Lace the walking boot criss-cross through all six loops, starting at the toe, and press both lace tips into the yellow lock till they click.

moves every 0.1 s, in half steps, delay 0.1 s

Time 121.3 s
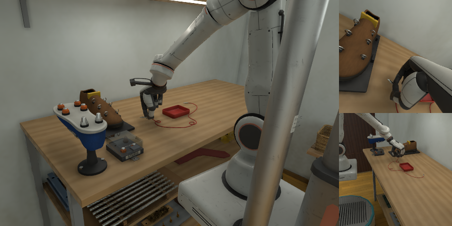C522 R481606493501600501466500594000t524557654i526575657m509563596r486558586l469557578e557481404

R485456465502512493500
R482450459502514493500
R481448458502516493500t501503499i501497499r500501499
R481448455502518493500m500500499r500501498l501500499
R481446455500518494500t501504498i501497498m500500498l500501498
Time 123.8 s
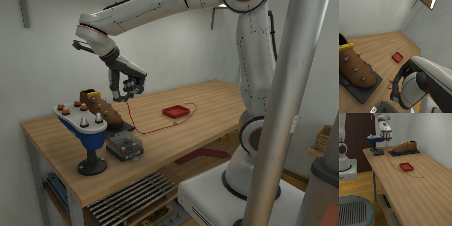C522 R463576457501600500559499581000t524557655i527575657m510563592r486560582l469558575e544483400

Rm500500502r500500502l501500502
Rm500500503r500499503l501499502
Rt500502499l501499502
hold
Rm499500502
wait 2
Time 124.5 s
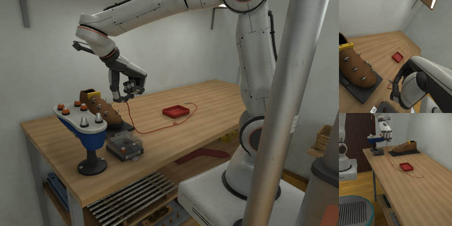C522 R463576457501600500559499581000t524557655i527575657m509562596r486559585l470557577e544483400

R500504503501500501500
R494512505503502503500
R487526506505502506500
R478534509508502509500
R474540510508502512500
R474542513508504512500
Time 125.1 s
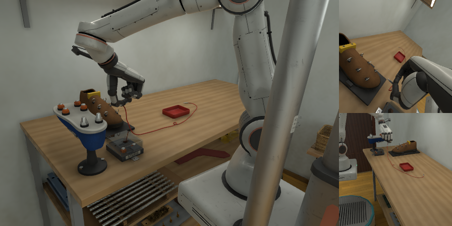C522 R459583459496600505560499580000t524557655i527575657m509562596r486559585l470557577e540485401

R475540512509504510500
R477538510508502509500t500503498i500497498m500500499
R480534510505500509500m500500498r499501499l500501499
R483530510505500509500t501504498i501496498m500500497r499501498l500501498
R485524511505502506500m500501497r500501497
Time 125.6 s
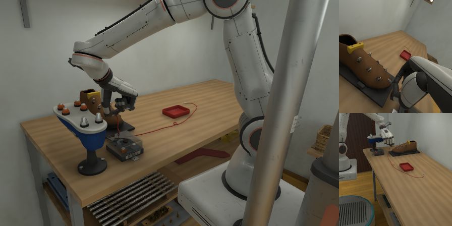C522 R451594462488599511562498579000t524557655i526575656m509562595r486559584l469558577e533487402

R488518508l501500498
R493510507t500503499i500498499r500500499l501500500
R497504506t500502499m500499502r500500501l501500501
Rm500499503r500499502l500499502
Rr500499502
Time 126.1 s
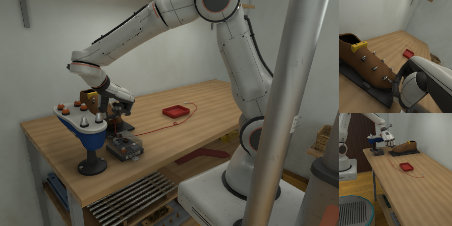C522 R448598464487598513563498578000t524557655i527575657m509563594r486560583l470558576e530489403

Rm500500502l501500502
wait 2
R501498501
R500496503
R496496504501500501500
R493496507
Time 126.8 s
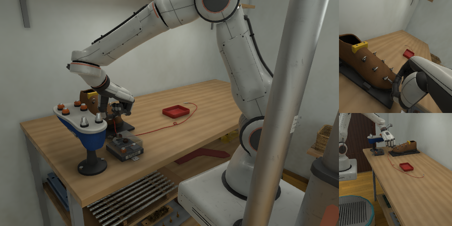C522 R448597464487598513563498578000t524557655i526575657m509562596r486559585l470558578e529489403

R491496508500502500500
R491494508
R491494508
R492494510500502503500
R494496508
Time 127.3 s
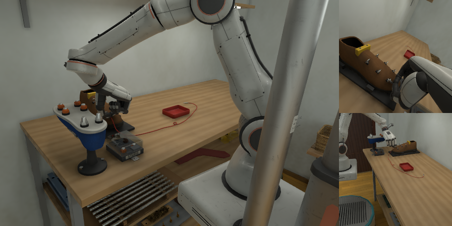C522 R445597467487598514564498577000t524557655i526575657m509562596r486559585l470558578e527491405

R493496507
R494496505
R495498507500502500500
R497496506
hold
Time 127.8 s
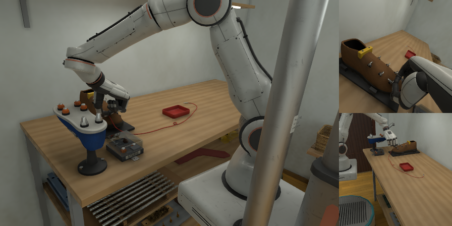C522 R443596469486598514565498576000t524557655i526575657m509562596r486559585l470558578e525492406

Rm500500501r500500501
hold
Rt501503499
Ri501497498m500501499r500500499l500500499
Rt501503498m500501498r499501498
Rt500501499i500498499m500500501r500500501l501499500
